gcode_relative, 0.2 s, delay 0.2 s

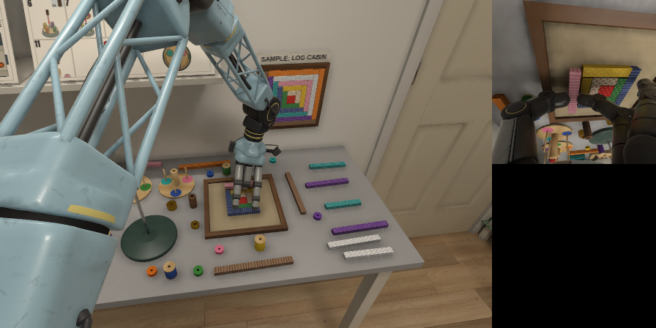R 760 23 32, -18 19 -97, -92 -39 10, 10, tips 0 -19 158, 30 114 165, 0 15 160, -30 114 165. Camera 92 -165 679, 75 19 -63, 25 -97 1

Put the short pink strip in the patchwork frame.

G91 G1 X-1.6 Y-0.6 Z-0.6 A0.0 B0.0 C0.0 S6.9
